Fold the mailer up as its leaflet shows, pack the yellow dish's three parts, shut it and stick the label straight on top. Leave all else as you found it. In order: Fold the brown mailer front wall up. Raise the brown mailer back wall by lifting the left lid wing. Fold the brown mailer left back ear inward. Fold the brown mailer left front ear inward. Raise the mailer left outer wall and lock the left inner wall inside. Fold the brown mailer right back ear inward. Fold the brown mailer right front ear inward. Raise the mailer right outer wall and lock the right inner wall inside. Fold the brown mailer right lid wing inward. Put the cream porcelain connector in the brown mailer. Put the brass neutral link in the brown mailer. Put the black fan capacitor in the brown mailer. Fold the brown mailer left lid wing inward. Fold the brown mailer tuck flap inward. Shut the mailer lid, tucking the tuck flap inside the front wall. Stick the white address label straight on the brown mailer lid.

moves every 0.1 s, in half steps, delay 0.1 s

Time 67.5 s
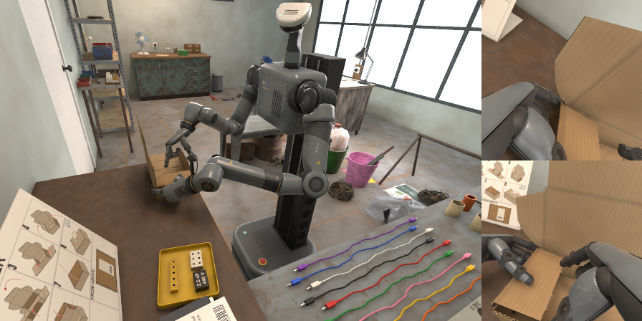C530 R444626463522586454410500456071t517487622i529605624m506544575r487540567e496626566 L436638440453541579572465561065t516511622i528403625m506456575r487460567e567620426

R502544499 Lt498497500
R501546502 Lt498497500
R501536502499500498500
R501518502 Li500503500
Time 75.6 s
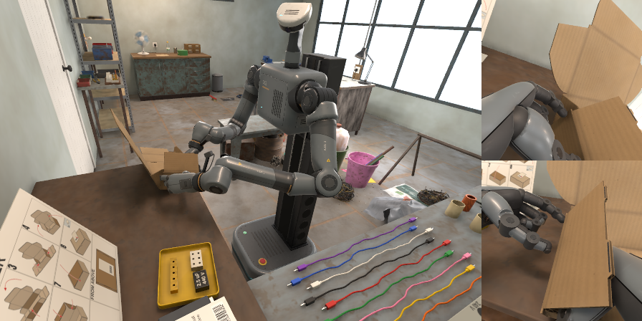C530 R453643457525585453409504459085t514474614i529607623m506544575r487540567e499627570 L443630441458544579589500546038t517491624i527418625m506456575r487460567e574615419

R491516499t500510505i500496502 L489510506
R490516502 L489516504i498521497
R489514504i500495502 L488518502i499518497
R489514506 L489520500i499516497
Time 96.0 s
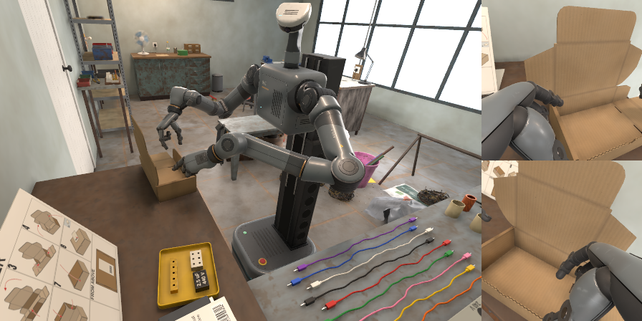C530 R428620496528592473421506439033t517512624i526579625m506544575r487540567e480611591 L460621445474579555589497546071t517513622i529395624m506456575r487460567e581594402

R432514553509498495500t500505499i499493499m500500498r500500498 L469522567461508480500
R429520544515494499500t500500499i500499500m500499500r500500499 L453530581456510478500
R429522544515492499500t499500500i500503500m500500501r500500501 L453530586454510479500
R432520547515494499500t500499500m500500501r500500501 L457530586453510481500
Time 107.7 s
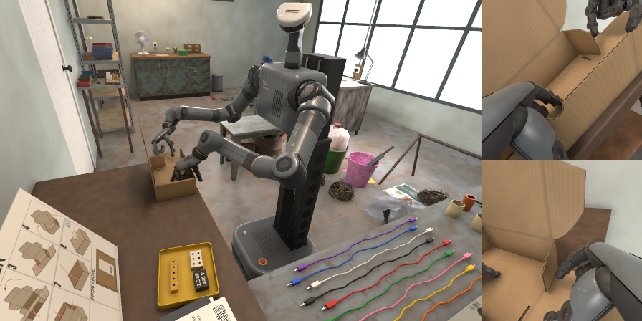C530 R416641505536577447415503447031t517514623i526579625m506544575r487540567e492618595 L448650467499600501598500519072t517513622i529393623m506456575r487460567e541600412

R510486528509516541500
R514480533511518552500
R514480531511518552500
R513482529510518550500
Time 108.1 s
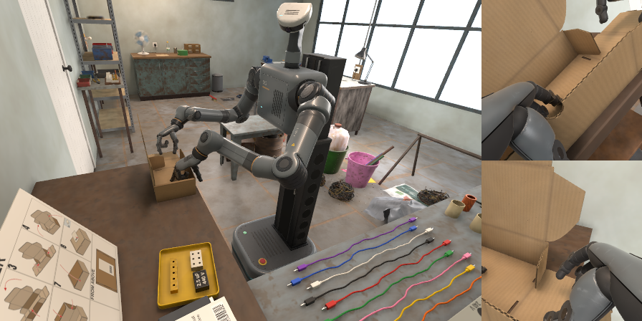C530 R418638511505586450413480456031t517514623i526579625m506544575r487540567e503620600 L448650467499600501598500519072t517513622i529392623m506456575r487460567e541600411

R514484531510518550500
R518486532511518552500
R527492533509516548500 Li500497498
R545504528507512531500
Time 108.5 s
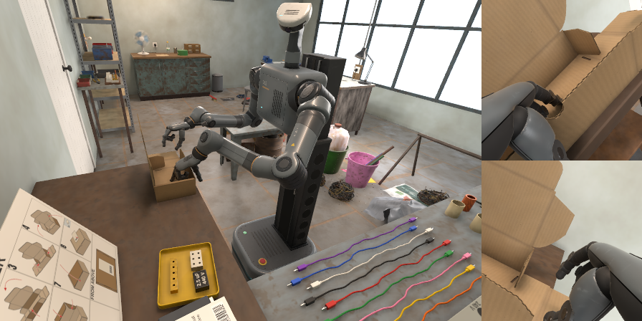C530 R421633520462583459422447466031t517514623i526579625m506544575r487540567e530625598 L448650467499600501598500519072t517513622i529392623m506456575r487460567e541600412

R557514515504506516500
R546512474
R524508438499500498500
R485504437497498491500e464518466
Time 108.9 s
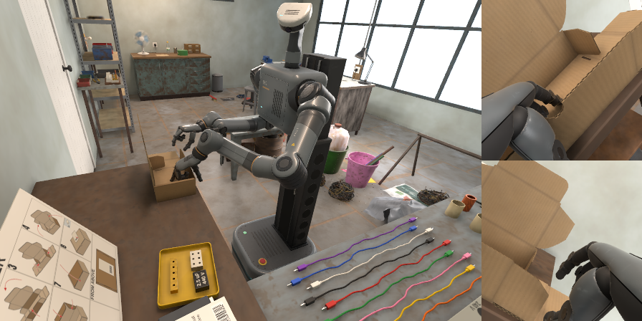C530 R431635518455580461425442467031t517514623i526579625m506544575r487540567e544625593 L448650467499600501598500519072t517513622i529392623m506456575r487460567e541600412

R454506455490496485500 Li500498498
R439504467483492477500
R441504467478492470500
R452502458475494467500
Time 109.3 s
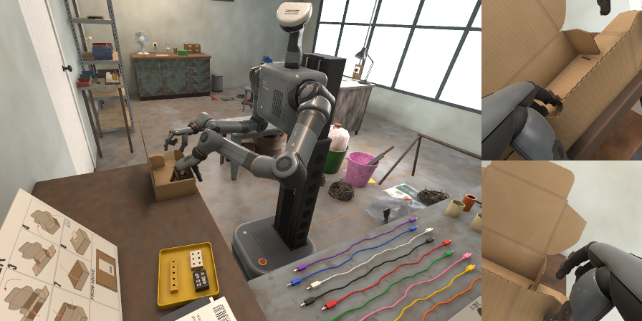C530 R423635508468582452419450469032t517513623i526579625m506544575r487540567e531628589 L448650467499600501598500519072t517513622i529392623m506456575r487460567e541600412

R465502447472494466500
R483502442472496464500t500501501
R496504444473498461500t501502501 Li500499499
R513506448480500456500 Li500499499
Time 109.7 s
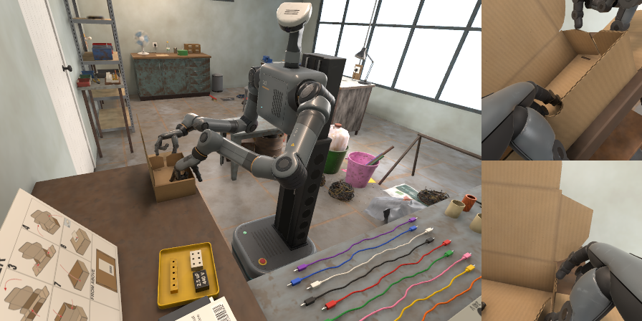C530 R418636497492576435409468474032t516512624i526579625m506544575r487540567e516629586 L448650467499600501598500519072t517513622i529392622m506456575r487460567e541600412

R526508454490502455500
R539508462498502460500
R546504468504500471500 Li500499499
R530502483504500483500 L502516495i500499499
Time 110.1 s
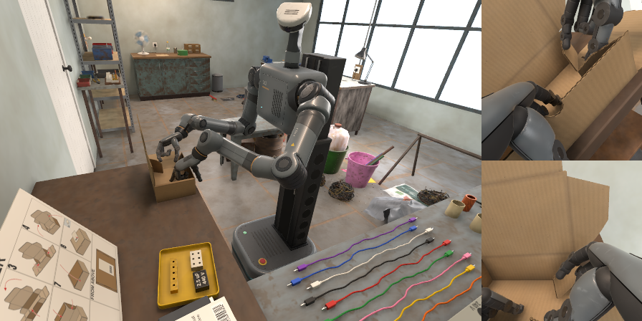C530 R426636488514570430403495476030t516515624i526579625m506544575r487540567e513630579 L448650467499600501598500519072t517513622i529392623m506456575r487460567e541600412

R505500496501500497500t501498499 Li500500499
R476486511498500511500 Li500500499
R454472526496500525500
R452474537502498540500t500498500
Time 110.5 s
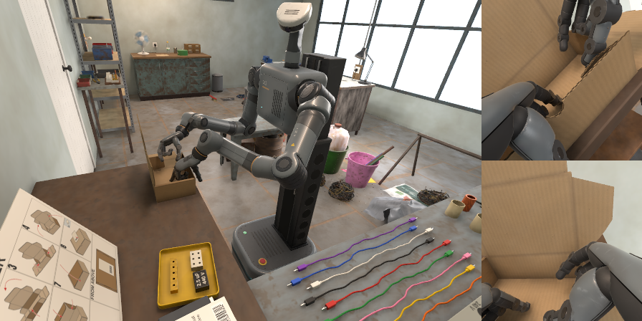C530 R425634488512571430403493476030t518514623i526579625m506544575r487540567e513630578 L448650467499600501598500519072t517513622i529392623m506456575r487460567e541600412

R462484548513498551500
R482492560523500551500t499499500 Li500500499
R498496563529502545500t499500500
R502500540521502527500
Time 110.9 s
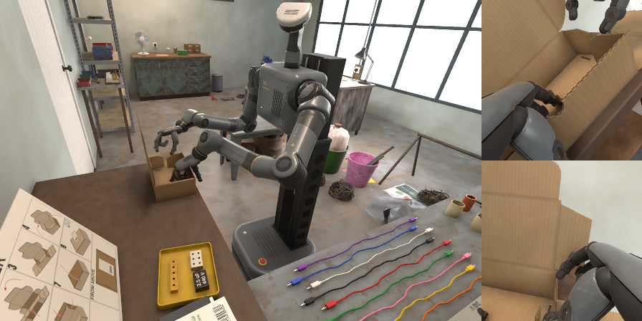C530 R418631501483579441413460471032t517513623i526579625m506544575r487540567e516628588 L448650467499600501598501519072t517513622i529392623m506456575r487460567e541600412

R499502513508502510500
hold
Li500501499
hold
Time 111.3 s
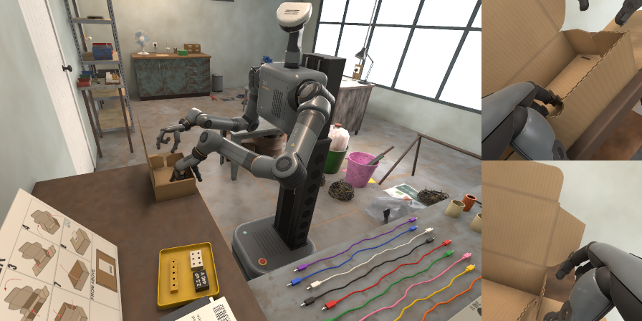C530 R418631503479580444414457471032t517513623i526579625m506544575r487540567e518628589 L448650467499600501598500519072t517513622i529392623m506456575r487460567e541600412

hold
hold
hold
hold
hold
hold
hold
hold
hold
hold
hold
Li500501500
Li500501500
Li500501500
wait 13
R496504523495504504500t500496500i500505500
R493508550489508511500t500490500i501510500
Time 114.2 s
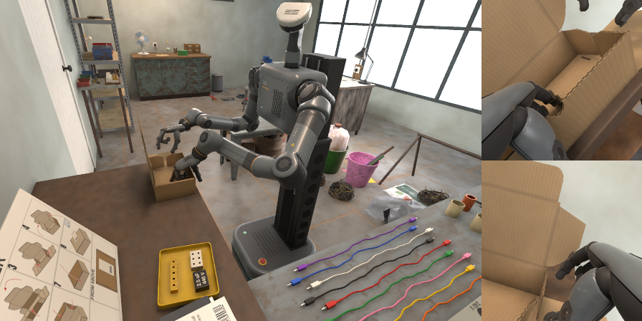C530 R418631504479580444414457471032t517513623i526579625m506544575r487540567e518628589 L448650467499600501598501519072t517513622i529393623m506456575r487460567e541600412

R493510560486508514500t500485500i501515500
R493508560484508514500t501487501i502517500 Li500500499
R492508559485510512500t500484499i501513500
R492508559485510512500t500488498i501510499
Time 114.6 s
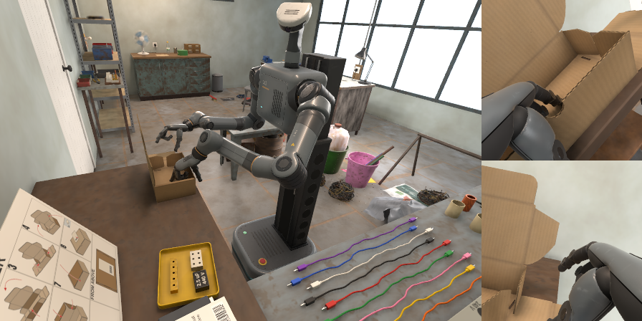C530 R416632517467571437418446482057t517497624i528598625m506544575r487540567e527626595 L448650467499600501598501519072t517513622i529393623m506456575r487460567e541600412

R490508559486508514500
R490510559486508514500i500503499
R492510559485510512500
R491508557485510512500
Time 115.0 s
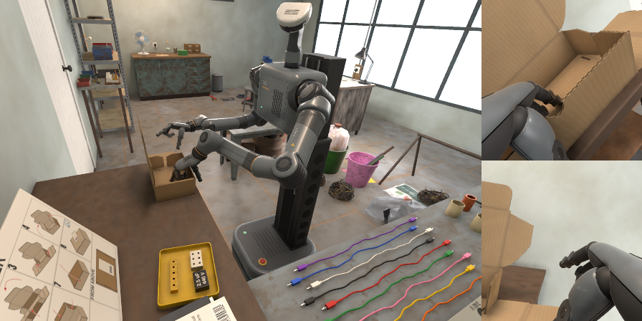C530 R414633530457560432423437494070t517487622i529604624m506544575r487540567e533623601 L448650467499600501598501519072t517513622i529393623m506456575r487460567e541600412

R491510557486510514500
R492512554486508514500
R498524539490508514500
R503538520496508517500
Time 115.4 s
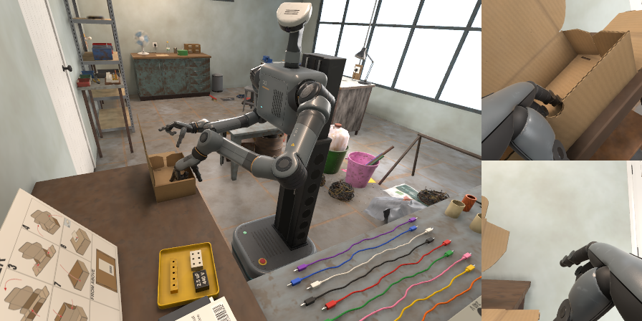C530 R412634542447547430429429506071t517487622i529606624m506544575r487540567e536620606 L448650467499600501598501519072t517513622i529392623m506456575r487460567e541600412

R505544502500506517500
R506544493502504516500
R505546492503504514500
R505544490503504514500
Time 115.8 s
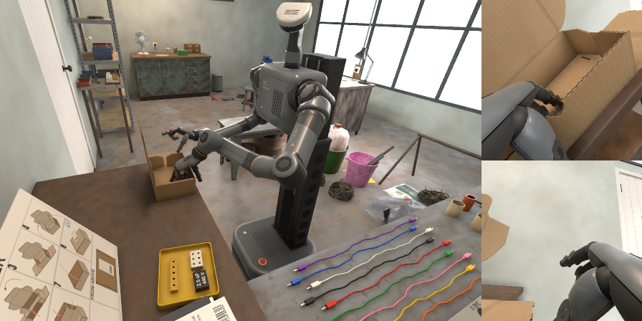C530 R414643543438540432439421509071t517487622i529606624m506544575r487540567e537621604 L448650467499600501598501519072t517513622i529392623m506456575r487460567e541600412

R497526480
R486510469501502502500
R482502462
R482502462
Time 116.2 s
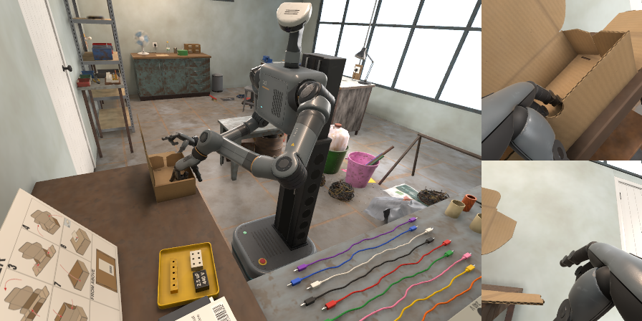C530 R413647538435537434444418510071t517487622i529606624m506544575r487540567e535624599 L448650467499600501598501519072t517513622i529392623m506456575r487460567e541600412

R482500464
R483498466
R487484477499500498500
R492468490499500496500
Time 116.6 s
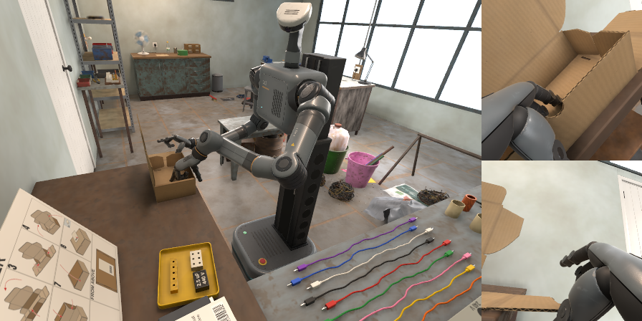C530 R410647531435537434444418510071t517487622i529606624m506544575r487540567e532627593 L448650467499600501598501519072t517513622i529392623m506456575r487460567e541600412

R492458496499498492500
R488458496498496484500
R476464492495490470500
R465472487490484457500t501501500
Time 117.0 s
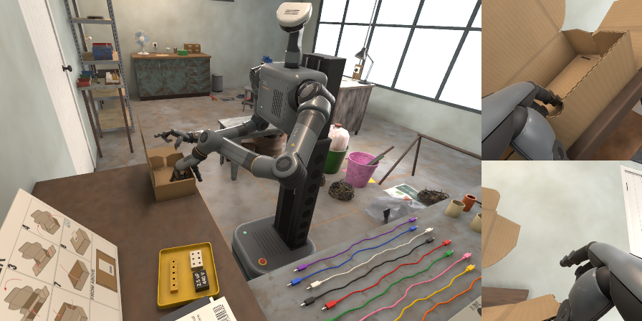C530 R408638530440542432436424510072t517486622i529606624m506544575r487540567e533627592 L448650467499600501598501519072t517513622i529392623m506456575r487460567e541600412

R462480484491482448500
R463486482496482444500 Li500501500
R468490476501482444500
R470494471505484445500
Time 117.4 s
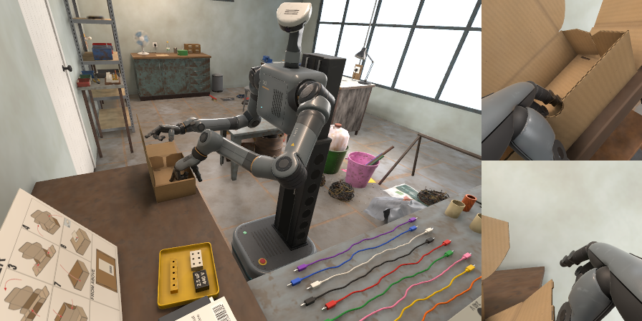C530 R402635525470556423411455502071t517487621i529606624m506544575r487540567e521625598 L448650467499600501598501519072t517513622i529392623m506456575r487460567e541600412

R470496471508484446500
R469498469505484445500 Li500501500
R473500463502484444500
R478502459501484444500
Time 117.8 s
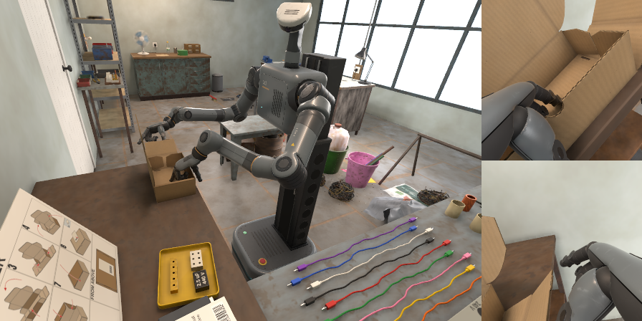C530 R397634519505564424401494489071t517487621i529606624m506544575r487540567e501618601 L448650467499600501598501519072t517513622i529392623m506456575r487460567e541600412

R482502458499486445500t501501500
R484504457497486446500 Li500501500
R485504459499488445500
R488504462500490449500t502502500
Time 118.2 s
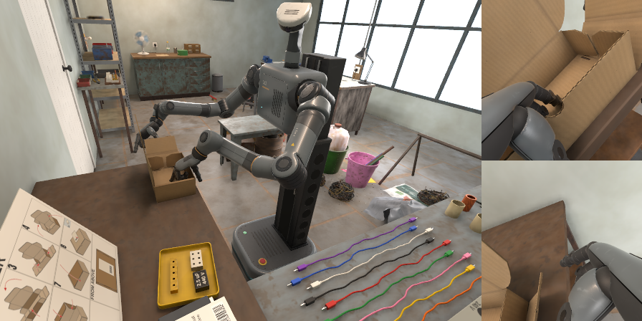C530 R395634510539554425409534477070t516488621i529606624m506544575r487540567e482611594 L448650467499600501598501519072t517513622i529392623m506456575r487460567e541600412

R493504475501494468500t502503501
Rt502504501 Li500501500
R499502498 Li500501500
hold
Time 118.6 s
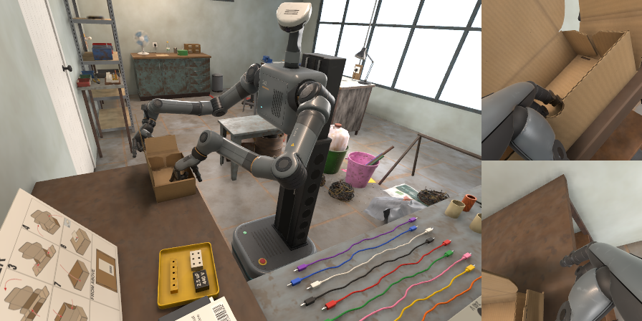C530 R395634506552545427418551474067t517491622i529606624m506544575r487540567e472606586 L448650467499600501598501519072t517513622i529392623m506456575r487460567e541600412

R497502499500502500500
hold
hold
hold
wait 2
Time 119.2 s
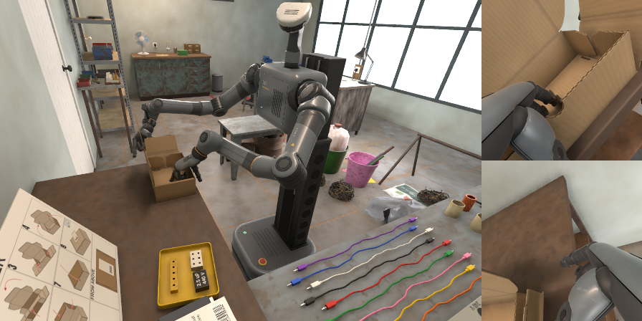C530 R394634506551545427418551474066t518492622i529606624m506544575r487540567e473606586 L448650467499600501598501519072t517513622i529392623m506456575r487460567e541600412

hold
Rt502501500
hold
R499502492500500496500
R498498471502498482500
R494496449504496471500
R494494438505494466500
R499496439503494467500
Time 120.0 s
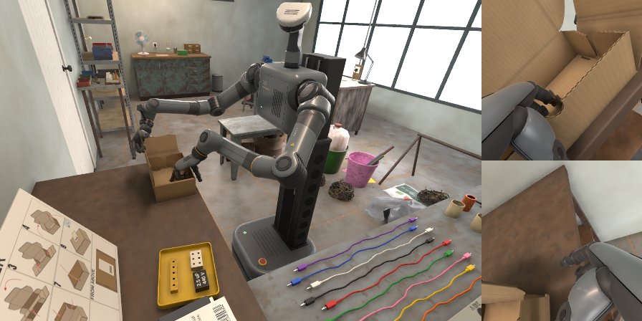C530 R394633501557540428425561474066t518493622i529606624m506544575r487540567e468603580 L448650467499600501598501520072t517513622i529392623m506456575r487460567e541600412

R511498443497490474500t501500501
R527502452491490482500t500500501
R539502466490502495500
R546500481490514508500
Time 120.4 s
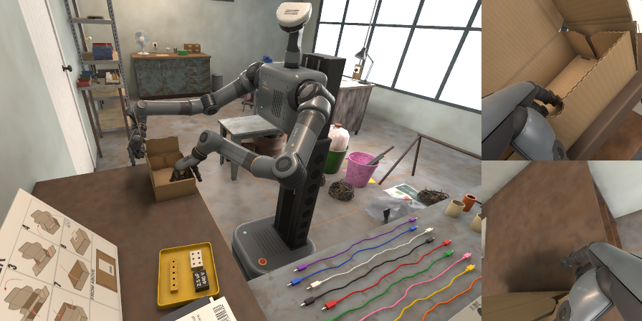C530 R399632488569524432441574467066t519492623i529606624m506544575r487540567e465601569 L448650467499600501598501519072t517513622i529392623m506456575r487460567e541600412

R552496496492522518500 Li500501500
R551498505494526524500t499500499 Li500501500
R546504502500526530500 Li500501500
R537512495503524537500 Li500501500
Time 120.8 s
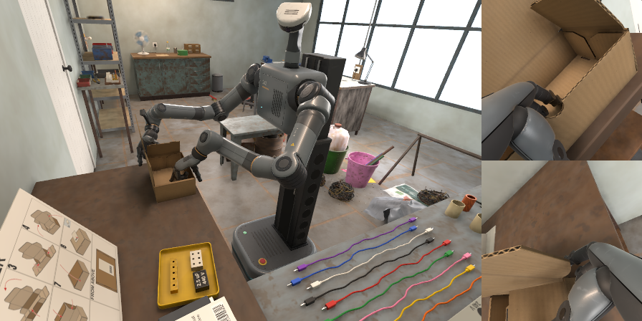C530 R408631487555528422429564473066t519492623i529606624m506544575r487540567e476612581 L448650467499600501598501519072t517513622i529393623m506456575r487460567e541600412

R525524493498518546500 Li500501500
R517532494494510547500 Li500501500
R507526497497504531500t497501500 Li500501500
Li500501500
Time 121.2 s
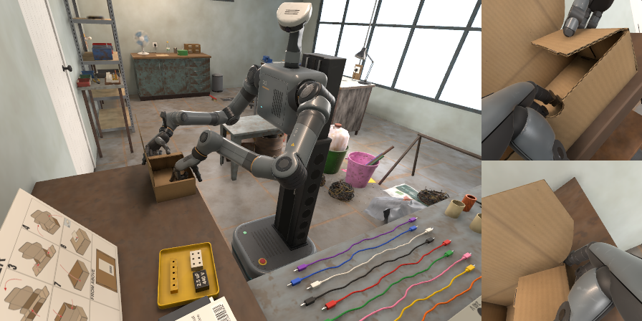C530 R414635486532541414408536483067t520492622i529607623m506544575r487540567e492620588 L448650467499600501598501519072t517513622i529392623m506456575r487460567e541600412

Rt496501501i500498501 Li500501500
R500508500t495501501 Li500501500
Rt495501500 Li500501500
Ri500497501 Li500501500
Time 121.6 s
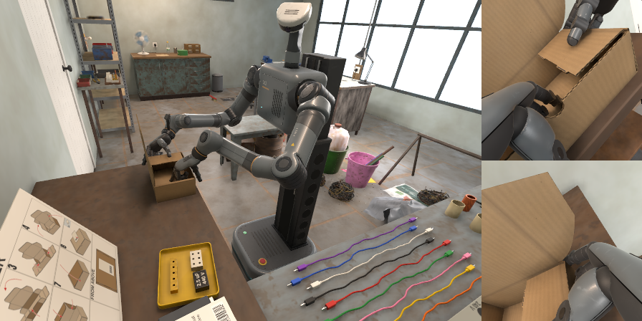C530 R414636486531541414408534483066t519493623i529607623m506544575r487540567e492620588 L448650467499600501598501519072t517513622i529392623m506456575r487460567e541600412

Rt496500499 Li500501500
Li500501500
Li500501500
Ri500497501 Li500501500
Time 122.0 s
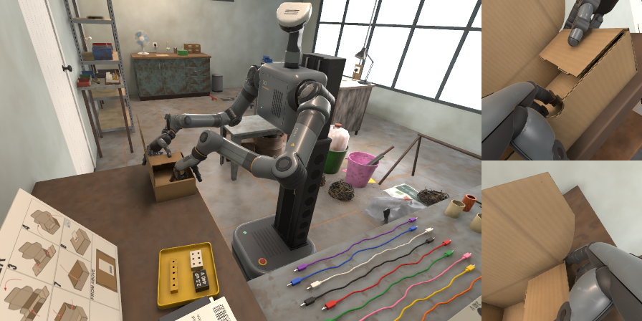C530 R414636486531541414408534483065t518494623i529606623m506544575r487540567e492620588 L448650467499600501598501519072t517513622i529392623m506456575r487460567e541600412

Rt496500500 L504508494502500493500i500501500
L502480489511500496500i500501500e506484483
L496446484520496503500i500501500e516478475
L491422493529486510500e521486482
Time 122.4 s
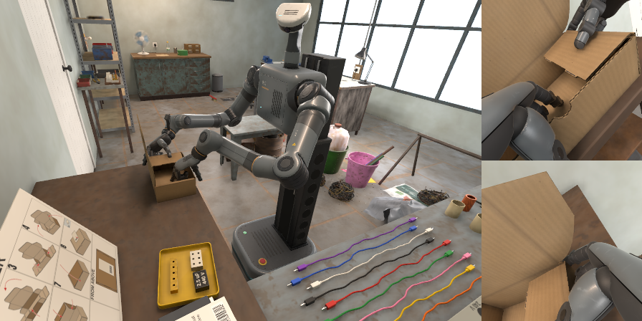C530 R414636486531541414408535483065t517492622i529604624m506544575r487540567e493621588 L448647466499600506598500520070t517513622i529396624m506456575r487460567e542599410

L489420506536476510500i500498499e521500492
Rt498501500 L488424513540472511500e517508500
L484434521538474511500e511516507
Ri500499500 L478462534531482510500e496524518
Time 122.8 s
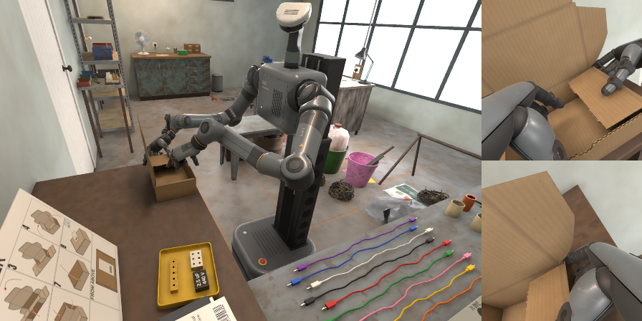C530 R414636486531541414408535483065t517492622i529604624m506544575r487540567e493620588 L445630468487594532593501536069t517513622i529399625m506456575r487460567e547598408

Ri500500499 L474488546522490509500e485528529
Rt499501500 L472504551517496506500e480528533
Ri500502500 L473514548513500506500e481524530
L482528532508500504500
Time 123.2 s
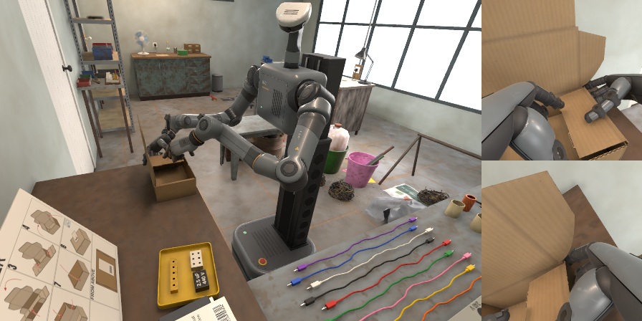C530 R414636486531541414408535483065t517492622i529604623m506544575r487540567e493620588 L439627478479587546590500543069t517513622i529399625m506456575r487460567e544603413

L492538514505500502500
L499544503
L503542501
Rt499501500 L502526499
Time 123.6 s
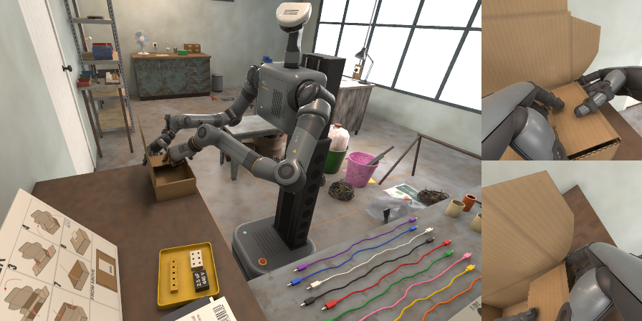C530 R414636486531541414408534483066t516493622i529606624m506544575r487540567e493620588 L437635482478585548591500542069t517513622i529399625m506456575r487460567e544607417

Rt501496500 Li500495498
Rt501495500 L500502500
Rt501495499 Li500494498
hold
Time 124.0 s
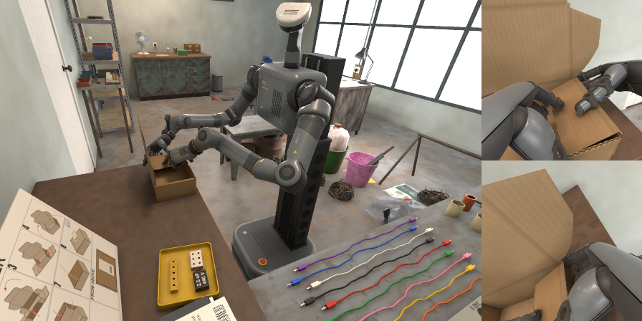C530 R414637486531541415408534483070t517489622i529605624m506544575r487540567e493620588 L437637482478585548591500542070t517513622i529397625m506456575r487460567e545609418

Rt500499500 Li500494498
hold
hold
Li500501500
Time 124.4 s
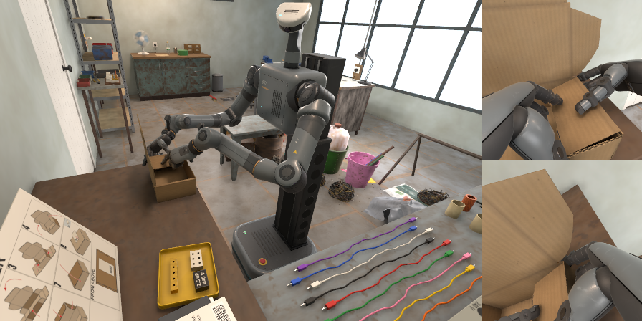C530 R414637486531541415408534483071t517487622i529605624m506544575r487540567e493620588 L437637482478585548591500542073t517513622i529392623m506456575r487460567e545609418

hold
hold
R485490501504496477500t500502501i500498501 Li500502501
R472478506506494459500t500507502i499493502
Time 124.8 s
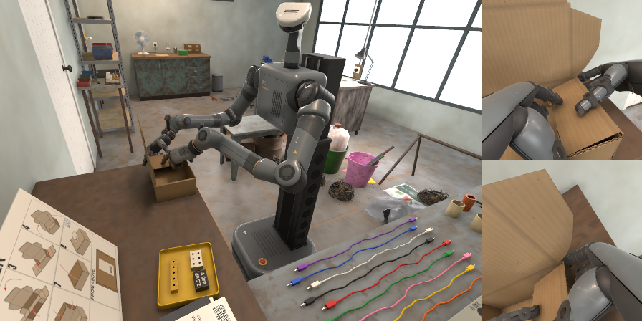C530 R414637486533541415408536483071t517487622i529605624m506544575r487540567e493620588 L437637482477585548591500542073t517513622i529392622m506456575r487460567e545608418

R462480525506496470500t500511502i500501500 Li499503501
R465494545t500513501i500502499 Li499504501
R472500557505496507500
R484506555507492519500i500501500
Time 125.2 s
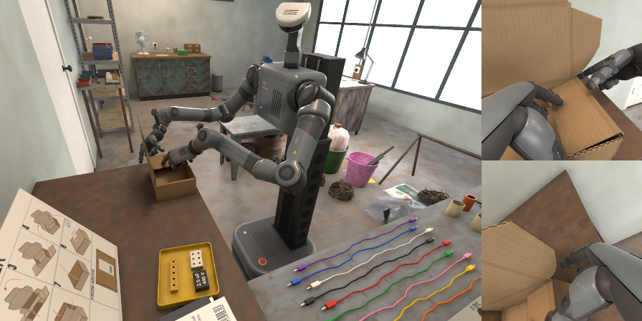C530 R406634493542538417417552482059t517499624i529604624m506544575r487540567e483615587 L437638481477585548591500542072t517513622i529394623m506456575r487460567e545609418

R503512542510486533500i500501500
R521516527514482544500t500503498 Li500502501
R530518519516482549500t500498500i499492502
R533518515516482549500t500508501i499482504m500500498r500500498 Li500502501
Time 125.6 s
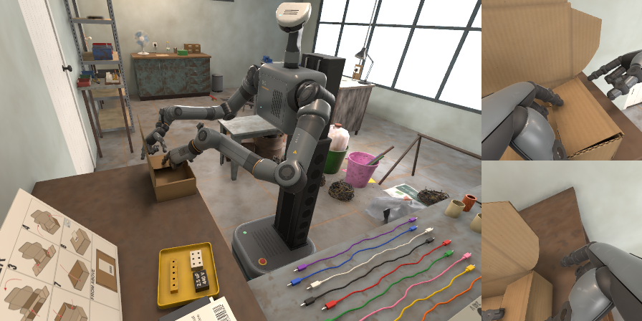C530 R407637501537556426408530476053t517504624i529605624m506544575r487540567e486614594 L437637482478585548591500542071t517513622i529395623m506456575r487460567e545609418

R536518510515482546500t500504500i500498501m500500499r500500499 Li500502500
R535518502515484541500t500502499i500499499m500500501r500500501 Li499503500
R527512488510490526500t500500499i500496498m500500501r500500501 Li499504501
R521504475502494512500 Li499505501
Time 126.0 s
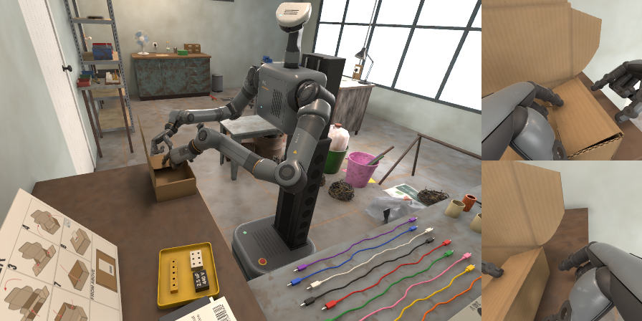C530 R414641504524574437406502466046t517508624i528596627m506544575r487540567e494615601 L437637482477585548591500542071t517513622i529395623m506456575r487460567e545609418

R515500471t500501500 Li499506502
R513502472i500495499 Li499507502
R508500482t500510500i500493500m500500499r500500499 Li499507502
Rt501520498i499483499m500500497r500500497 Li499507502
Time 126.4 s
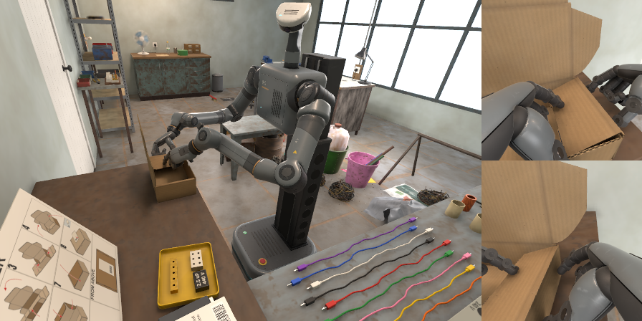C530 R417642498523574437406499465038t517510624i527586625m506544575r487540566e495617598 L437637482477585548591500542068t517513622i528401625m506456575r487460567e545609418

Rt501524497i498477498 Li499506501
Rt499491500i500502500m500500501r500500501
Ri501512500
Ri501517500
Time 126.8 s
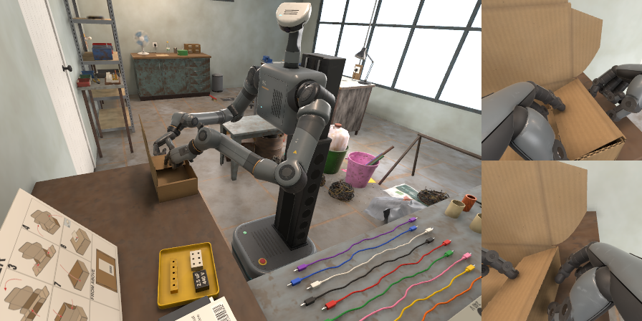C530 R418642498523574437406499465023t517520623i526575625m506544573r487540565e495617598 L437637482477585548590500543066t517513622i528405626m506456575r487460567e545609418

Ri501511500 Li499504501
hold
hold
Ri500501500
Ri500499500 Li500502500
